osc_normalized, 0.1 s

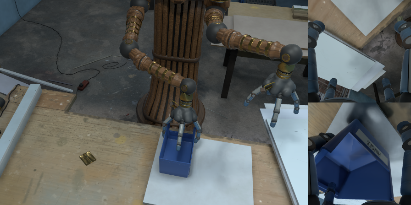R 845 159 97, 35 -1 -94, 1 100 -1, 141, tips 0 -84 180, 115 0 178, 0 76 179, -115 0 177. L 807 549 359, 0 -1 -100, 0 -100 1, 195, tips 0 110 179, 110 0 179, 0 -110 179, -110 0 179. Camera 1921 216 1298, -73 -14 -67, -20 98 2

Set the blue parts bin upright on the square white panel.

[0.000, 0.000, 0.000, 0.000, 0.000, 0.000, -0.76, 0.000, -0.103, -0.008, -0.008, 0.000, 0.001, -0.001, 0.132, -0.006, 0.008, 0.000, 0.004, 0.000, 0.000, 0.000, 0.000, 0.000, 0.000, -1.00, 0.000, 0.000, 0.000, 0.000, 0.000, 0.000, 0.000, 0.000, 0.000, 0.000, 0.000, 0.000]
